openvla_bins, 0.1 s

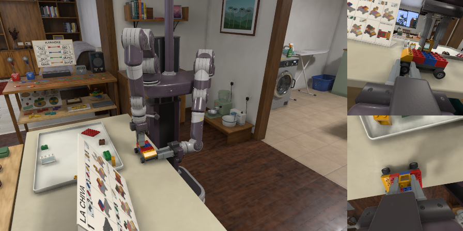R -168 135 1122, -1 91 41, -45 -37 82, 31. L -78 199 1122, -89 17 -43, -46 -36 81, 27. Base. Camera 662, 1 -91 -41

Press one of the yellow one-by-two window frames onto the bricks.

128 127 128 128 128 128 111 128 128 128 128 128 128 0 128 128 128
